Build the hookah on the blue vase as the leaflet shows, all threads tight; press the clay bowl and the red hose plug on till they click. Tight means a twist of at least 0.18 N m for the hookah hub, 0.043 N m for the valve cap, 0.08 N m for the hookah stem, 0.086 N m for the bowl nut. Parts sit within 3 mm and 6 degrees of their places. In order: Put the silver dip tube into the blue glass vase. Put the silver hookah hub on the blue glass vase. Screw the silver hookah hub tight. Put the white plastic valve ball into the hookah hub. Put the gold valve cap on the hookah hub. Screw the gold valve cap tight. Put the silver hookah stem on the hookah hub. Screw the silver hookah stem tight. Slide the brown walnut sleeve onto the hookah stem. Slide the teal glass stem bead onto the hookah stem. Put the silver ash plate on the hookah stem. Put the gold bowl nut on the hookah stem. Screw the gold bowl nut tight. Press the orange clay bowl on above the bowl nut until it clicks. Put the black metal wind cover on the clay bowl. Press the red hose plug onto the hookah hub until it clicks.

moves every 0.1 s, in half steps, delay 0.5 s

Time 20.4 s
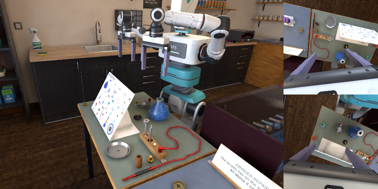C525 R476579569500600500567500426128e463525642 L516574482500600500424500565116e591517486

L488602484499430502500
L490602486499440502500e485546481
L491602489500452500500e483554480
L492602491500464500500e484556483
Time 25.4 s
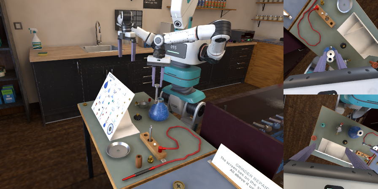C525 R476579569500600500567500426128e463525642 L526604517500600499402500521033e591521483

L502512507501504498500
hold
L500500500
hold
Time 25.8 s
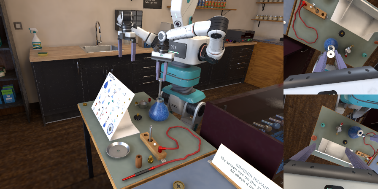C525 R476579569500600500567500426128e463525642 L533602534499600499412500547033e588517486

L500502500
L501510502
L505520506499500502500
L503530505
L499540502
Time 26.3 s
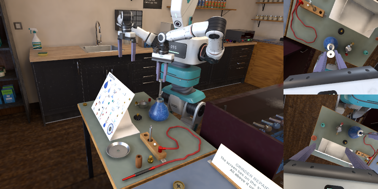C525 R476579569500600500567500426128e463525642 L534604536500600500413500549033e586518487

L500554500e481516500
L500564500e477518501
L500568500e473524498
L500570500e471528498
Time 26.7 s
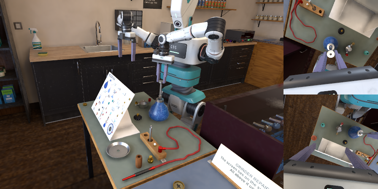C525 R476579569500600500567500426128e463525642 L534607537499600499413500549033e586518487

L500566500e471528499
L500556500
L500540500
L500526500
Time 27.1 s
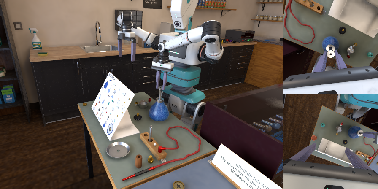C525 R476579569500600500567500426128e463525642 L534620537500600499413500549033e581522486

L502514501
L500504500
hold
hold
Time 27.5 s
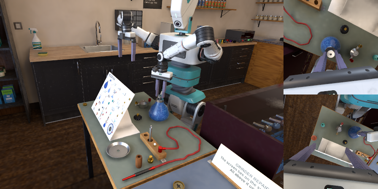C525 R476579569500600500567500426128e463525642 L534634537500600499413500549033e575528486

L500500500500500500515
hold
hold
hold
hold
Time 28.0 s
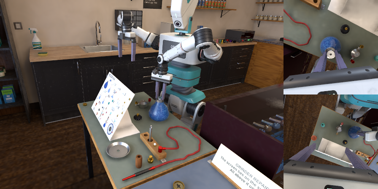C525 R476579569500600500567500426128e463525642 L534636537499600499413500549033e574530486

hold
L497494503500502500500
L493482508500504500500
L483474522500514500540
L466474542500530500500
L450480562500544500500
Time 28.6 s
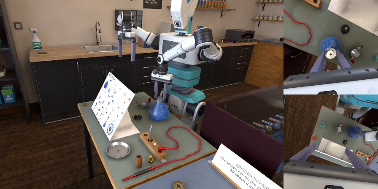C525 R476579569500600500567500426128e463525642 L534636537499600499413500549048e574530486

L441486578501552498500e431510556
L434496585501558498500e426518565
L433508584500564500500
L441530576500566500500
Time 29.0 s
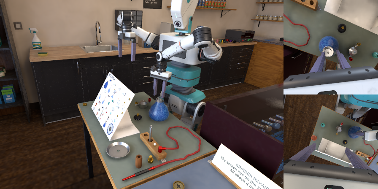C525 R476579569500600500567500426128e463525642 L531632540499600500417500556048e573529487

L449556564501566502500
L463572547501558502500
L477574528501544502500
L488564513501526502500
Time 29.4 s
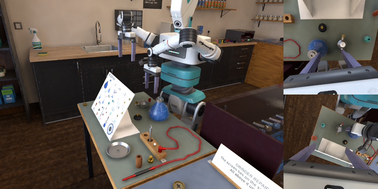C525 R476579569500600500567500426128e463525642 L518630558501600500447501585088e558532499

L494546505501512502500
L498526499
L500510500500500500500
hold
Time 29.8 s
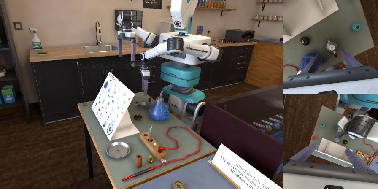C525 R476579569500600500567500426128e463525642 L508642571501600500491500600088e545544512

hold
hold
L501512496500498500500
L501526496500496500500
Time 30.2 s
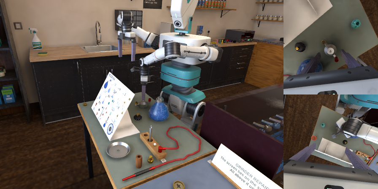C525 R476579569500600500567500426128e463525642 L507651572500600500500500600088e543551514

L499542498e496538501
L498552499e496552501
Re500502500 L500558500e499558498
L500554500e504560495
L502540499e502548499
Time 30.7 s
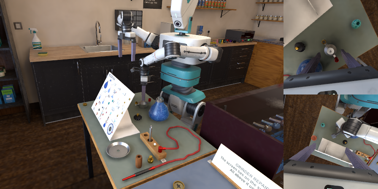C525 R476579569500600500567500426128e463525642 L507652571500600500499500600088e543552514

L500526500e502530501
L500514500e503514497
Le500504500
hold
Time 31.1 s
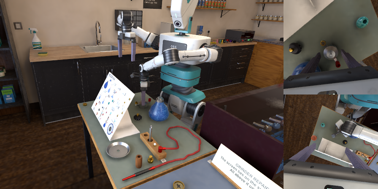C525 R476579569500600500567500426128e463525642 L507663571500600500498500600088e542562514

L500500500500500500473
hold
L500500500
hold
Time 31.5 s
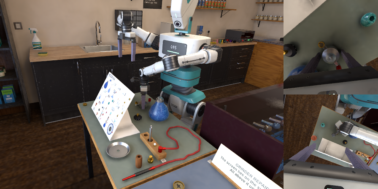C525 R476579569500600500567500426128e463525642 L507670571500600500498500600088e543569514

hold
hold
hold
hold
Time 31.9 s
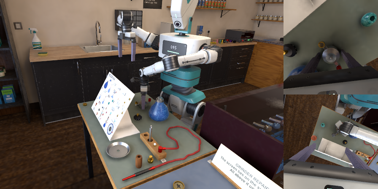C525 R476579569500600500567500426128e463526642 L507670571500600500498500600080e543569514

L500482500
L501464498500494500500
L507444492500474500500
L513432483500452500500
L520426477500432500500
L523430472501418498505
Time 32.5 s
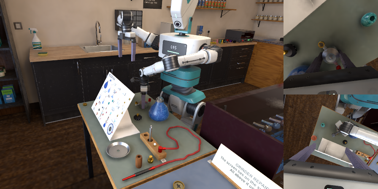C525 R476579569500600500567500426128e463526642 L507669571500600500498500600066e543569514

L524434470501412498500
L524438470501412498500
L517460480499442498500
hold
